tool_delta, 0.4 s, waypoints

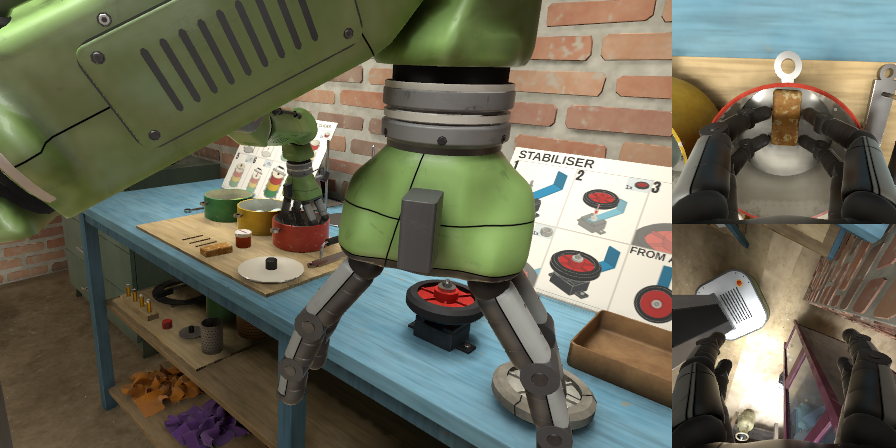R 56 176 236, 2 100 4, 94 -1 -35, 126, tips 18 -74 147, 18 74 147, -18 74 147, -18 -74 147. L -59 360 1091, 10 99 11, 72 0 -69, 33, tips 18 27 145, 18 -22 146, -18 -25 146, -18 26 146. Base. Camera 396, 1 29 96, 100 -4 0

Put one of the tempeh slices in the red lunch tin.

R500500500500500500500 L500500457500499500502t500500501i500496500m500498500r500502500 B500500500
